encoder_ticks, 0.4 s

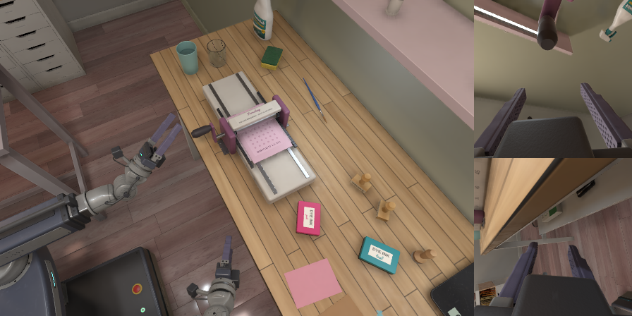R joints 7 45 77 54 -71 9, 667 -64 844, 41 72 -56, -22 -52 -83, 44. L joints 3 2 6 -151 -32 2, 657 263 1087, 84 30 46, -3 86 -51, 80. Torso joints 488. Camera 639 -226 1730, 18 43 -89, 91 -42 -2
2129,45,77,2659,1237,2151,44,2081,2,6,334,1686,2065,80,488

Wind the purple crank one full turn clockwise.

done
